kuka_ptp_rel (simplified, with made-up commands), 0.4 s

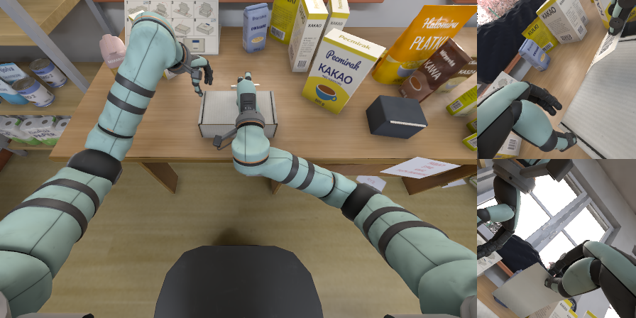R joints 50 20 -51 113 -24 -89 94, 578 -13 931, 88 -2 -47, 47 2 88, 0, tips 13 36 103, 18 44 104, 4 45 105. L joints 62 26 -17 93 70 -109 53, 629 103 885, 0 -6 -100, -93 37 -2, 40, tips 13 -13 104, 18 -66 105, 3 -66 105. Torso joints 158. Base. Head 0 48. Camera 193 1 1250, 47 0 -88, 0 -100 0

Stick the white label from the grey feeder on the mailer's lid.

R: PTP_REL {A1 -1.88, A2 -1.47, A3 -1.51, A4 -3.74, A5 -4.39, A6 0.53, A7 3.16}
L: PTP_REL {A1 0.43, A2 -0.89, A3 -0.77, A4 -0.50, A5 -0.93, A6 0.32, A7 0.48}
L: GRIP(39.9)
